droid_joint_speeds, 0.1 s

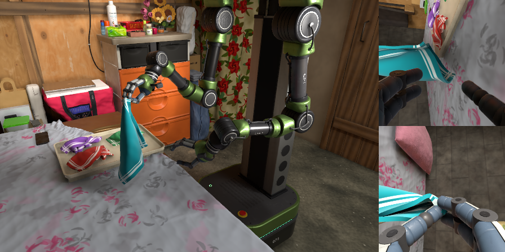R joints -3 4 132 18 -99 -19, 591 -101 880, 85 50 -17, 15 8 98, 0, tips 0 -6 146, 12 3 147, -12 4 147. L joints -7 -19 118 22 -75 -44, 460 42 650, 61 -73 -31, -20 24 -95, 49, tips 0 34 145, 12 -32 146, -12 -33 146. Torso joints 398. Base. Camera 900 842 1192, -48 -77 -41, -85 53 0

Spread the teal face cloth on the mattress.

[0.00, 0.00, 0.00, 0.00, 0.00, 0.00, 1.00, 0.000, 0.000, 0.000, 0.000, 0.000, 0.000, 0.000, 0.000, 0.000, 0.00, 0.00, 0.00, 0.00, 0.00, 0.00, 0.61, 0.000, 0.000, 0.000, 0.000, 0.000, 0.000, 0.000, 0.000, 0.000, 0.000, 0.000, 0.000, 0.00]
